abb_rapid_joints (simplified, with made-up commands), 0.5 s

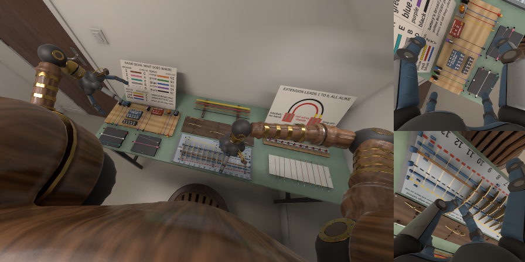R joints 43 73 -116 132 59 -83 15, 423 -87 882, 1 0 -100, 17 99 1, 0, tips 0 -8 179, 131 0 168, 0 10 179, -138 0 165. L joints 95 59 -67 103 79 -104 70, 520 633 1063, 21 -27 -94, -37 -91 18, 195, tips 0 110 179, 110 0 179, 0 -110 179, -110 0 179. Torso joints 407. Base. Camera 100 20 1635, 48 13 -87, 25 -97 0
T_ROB_R: MoveAbsJ [42.6,73.0,-116.3,131.7,59.0,-82.8,14.9], v10, fine, tool0;
T_ROB_R: g_MoveTo 0.0;
T_ROB_R: Set_thumb [0.0,-8.4,179.3];
T_ROB_R: Set_index [131.1,0.0,168.2];
T_ROB_R: Set_middle [-0.1,10.4,179.4];
T_ROB_R: Set_ring [-138.0,0.0,164.6];
T_ROB_L: MoveAbsJ [95.1,58.9,-67.0,102.7,78.8,-104.4,70.1], v10, fine, tool0;
T_ROB_L: g_MoveTo 195.4;
T_ROB_L: Set_thumb [0.0,109.8,178.8];
T_ROB_L: Set_index [109.7,0.0,178.8];
T_ROB_L: Set_middle [0.0,-109.8,178.8];
T_ROB_L: Set_ring [-109.8,0.0,178.8];
Set_torso [407.1];
Set_base [0.0,0.0,0.0];

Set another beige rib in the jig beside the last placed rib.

T_ROB_R: MoveAbsJ [43.5,74.7,-119.8,134.7,57.9,-81.0,7.1], v80, fine, tool0;
T_ROB_R: Set_thumb [0.0,-4.2,176.8];
T_ROB_R: Set_index [131.1,0.0,168.1];
T_ROB_R: Set_middle [-0.1,4.9,176.3];
T_ROB_R: Set_ring [-137.7,0.0,165.0];
T_ROB_L: MoveAbsJ [95.1,58.9,-67.1,102.7,78.7,-104.4,70.0], v10, fine, tool0;
